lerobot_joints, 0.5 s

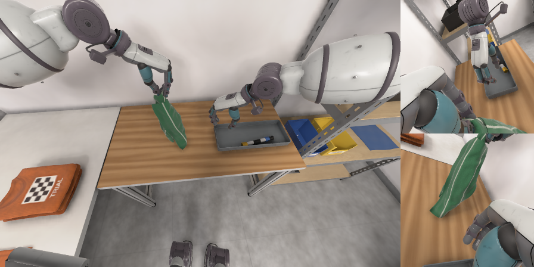R joints 126 44 -121 118 89 -33 2, 585 -42 951, -5 -5 -100, 34 94 -6, 48, tips 21 23 153, 30 92 154, 6 92 154. L joints 101 69 -72 124 95 -61 -8, 582 200 1100, 1 0 -100, -48 88 -1, 0, tips 20 -48 154, 30 -65 155, 6 -57 153. Torso joints 482. Camera 185 9 1435, 57 7 -82, 13 -99 0
{"right_j1.pos": 126.5, "right_j2.pos": 43.7, "right_j3.pos": -121.4, "right_j4.pos": 118.3, "right_j5.pos": 89.4, "right_j6.pos": -32.7, "right_j7.pos": 2.2, "right_grip.pos": 41, "right_thumb_x.pos": 21.4, "right_thumb_y.pos": 23.4, "right_thumb_z.pos": 153.2, "right_index_x.pos": 29.8, "right_index_y.pos": 92.3, "right_index_z.pos": 154.3, "right_middle_x.pos": 5.5, "right_middle_y.pos": 91.8, "right_middle_z.pos": 154.4, "left_j1.pos": 100.6, "left_j2.pos": 69.0, "left_j3.pos": -71.6, "left_j4.pos": 124.0, "left_j5.pos": 94.9, "left_j6.pos": -61.3, "left_j7.pos": -7.8, "left_grip.pos": 0, "left_thumb_x.pos": 19.7, "left_thumb_y.pos": -48.2, "left_thumb_z.pos": 153.8, "left_index_x.pos": 30.4, "left_index_y.pos": -65.0, "left_index_z.pos": 155.3, "left_middle_x.pos": 5.6, "left_middle_y.pos": -57.0, "left_middle_z.pos": 153.1, "t1.pos": 482.4}

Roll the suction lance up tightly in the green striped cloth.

{"right_j1.pos": 118.1, "right_j2.pos": 46.1, "right_j3.pos": -110.5, "right_j4.pos": 110.3, "right_j5.pos": 115.3, "right_j6.pos": -44.2, "right_j7.pos": -47.6, "right_grip.pos": 41, "right_thumb_x.pos": 21.4, "right_thumb_y.pos": 23.5, "right_thumb_z.pos": 153.2, "right_index_x.pos": 29.8, "right_index_y.pos": 92.3, "right_index_z.pos": 154.3, "right_middle_x.pos": 5.8, "right_middle_y.pos": 92.1, "right_middle_z.pos": 154.1, "left_j1.pos": 107.8, "left_j2.pos": 64.8, "left_j3.pos": -67.4, "left_j4.pos": 113.9, "left_j5.pos": 111.6, "left_j6.pos": -74.2, "left_j7.pos": -26.9, "left_grip.pos": 0, "left_thumb_x.pos": 23.5, "left_thumb_y.pos": -66.3, "left_thumb_z.pos": 147.2, "left_index_x.pos": 29.2, "left_index_y.pos": -52.0, "left_index_z.pos": 150.2, "left_middle_x.pos": 6.0, "left_middle_y.pos": -55.0, "left_middle_z.pos": 151.1, "t1.pos": 480.8}
